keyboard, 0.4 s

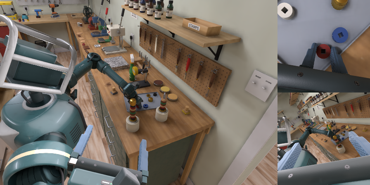R -40 290 224, 7 7 100, 96 26 -9, 110. L 20 753 881, 31 89 34, 74 0 -68, 31. Base. Camera 778, 2 59 81, 100 -3 0

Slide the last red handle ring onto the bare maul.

L> d31 r68 s25 e10 x6
